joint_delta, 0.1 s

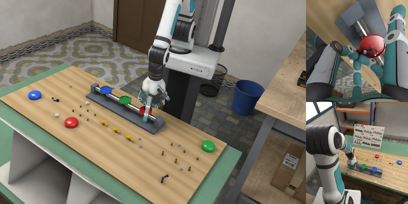R joints -1 14 132 0 34 103, 445 5 77, 0 0 -100, -21 -98 0, 4, tips 0 -9 133, 97 -31 142, 7 8 133, -6 9 133, -97 -31 142. Torso joints 602. Base. Camera 1397 268 812, -78 -21 -58, -34 93 12

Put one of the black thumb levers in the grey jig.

R500502501500496500496t500504497i504499497m497497497r503497497l496499497 B500500500
